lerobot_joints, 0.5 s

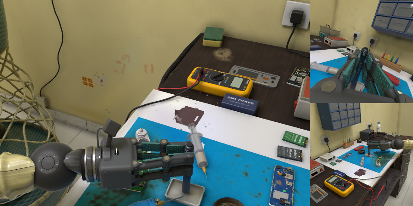R joints 46 53 128 99 10 8 56, 932 -248 111, 86 50 -1, 50 -86 0, 16. Torso joints 510. Camera 1072 -665 570, -34 72 -60, 91 42 0
{"j1.pos": 46.5, "j2.pos": 53.4, "j3.pos": 127.6, "j4.pos": 99.1, "j5.pos": 10.0, "j6.pos": 7.7, "j7.pos": 55.6, "grip.pos": 14, "t1.pos": 510.1}

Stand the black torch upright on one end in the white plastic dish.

{"j1.pos": 45.9, "j2.pos": 53.3, "j3.pos": 128.0, "j4.pos": 99.0, "j5.pos": 9.7, "j6.pos": 7.5, "j7.pos": 55.6, "grip.pos": 0, "t1.pos": 510.1}
